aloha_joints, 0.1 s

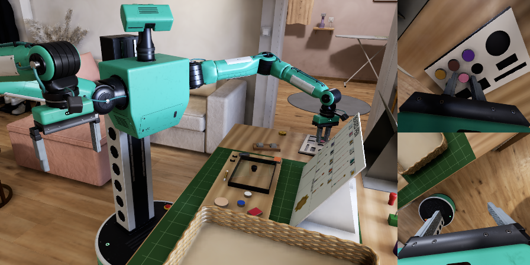R joints 1 112 13 102 115 -98 17, 445 -531 305, 0 0 -100, 0 -100 0, 110. L joints 103 64 -120 75 101 -75 -23, 618 573 27, 0 0 -100, -51 -86 0, 31. Torso joints 537. Base. Camera 1054 -788 624, -61 68 -40, 74 67 1
[1.801, 1.115, -2.088, 1.301, 1.757, -1.303, -0.402, 0.28, 0.022, 1.962, 0.225, 1.788, 2.010, -1.710, 0.289, 1.00, 0.537, 0.000, 0.000, 0.000]

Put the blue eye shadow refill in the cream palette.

[1.833, 1.124, -2.074, 1.340, 1.747, -1.342, -0.368, 0.39, 0.023, 1.961, 0.224, 1.788, 2.010, -1.711, 0.289, 1.00, 0.537, 0.000, 0.000, 0.000]
